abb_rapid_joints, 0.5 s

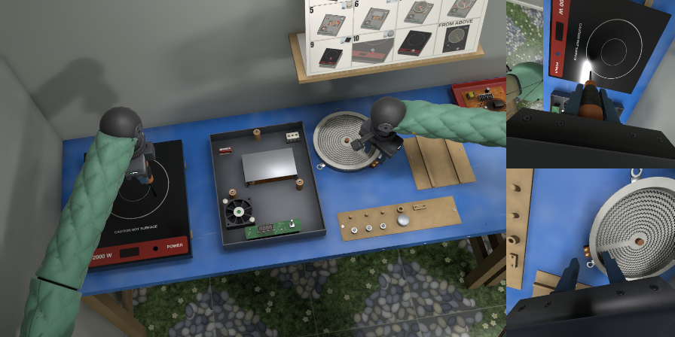R joints 63 41 -81 102 -112 86 -58, 745 -152 58, 0 -1 -100, 88 48 0, 44. L joints 60 62 -56 100 77 -99 116, 772 468 247, 0 0 -100, 99 -12 0, 29. Torso joints 767. Base. Camera 105 317 1415, 46 -8 -89, -26 -96 -5
T_ROB_R: MoveAbsJ [62.9,40.7,-80.7,101.9,-112.5,85.5,-58.3], vmax, fine, tool0;
T_ROB_R: g_MoveTo 44.0;
T_ROB_L: MoveAbsJ [60.2,61.8,-56.3,99.8,77.3,-98.6,115.8], vmax, fine, tool0;
T_ROB_L: g_MoveTo 28.8;
Set_torso [767.4];
Set_base [0.0,0.0,0.0];

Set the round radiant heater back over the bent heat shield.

T_ROB_R: MoveAbsJ [61.1,40.0,-81.7,100.0,-114.2,83.3,-58.9], vmax, fine, tool0;
T_ROB_L: g_MoveTo 0.0;
